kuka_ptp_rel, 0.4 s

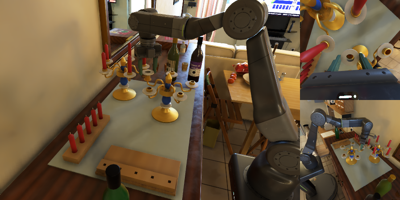R joints 19 40 51 0 91 36, 599 -253 205, -4 1 -100, -81 -58 3, 57. Torso joints 513. Base. Camera 408 521 563, 18 -82 -54, -97 -25 4

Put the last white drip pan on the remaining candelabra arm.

PTP_REL {A1 -0.01, A2 0.28, A3 1.11, A4 0.00, A5 -1.39, A6 0.02}
GRIP(53.7)
